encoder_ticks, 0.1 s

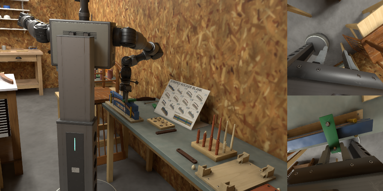R joints 75 31 -123 132 -67 -36 66, 291 -231 135, 0 0 -100, -85 -53 0, 31. L joints 106 46 -117 121 -71 2 53, 448 315 307, 0 0 -100, 95 -32 0, 48. Torso joints 895. Base. Camera -1454 -441 667, 96 4 -27, 6 -100 5
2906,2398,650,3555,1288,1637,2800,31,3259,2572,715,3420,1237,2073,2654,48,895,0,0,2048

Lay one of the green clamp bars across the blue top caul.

2901,2400,650,3550,1291,1634,2794,0,3259,2572,715,3419,1237,2073,2654,48,895,0,0,2048
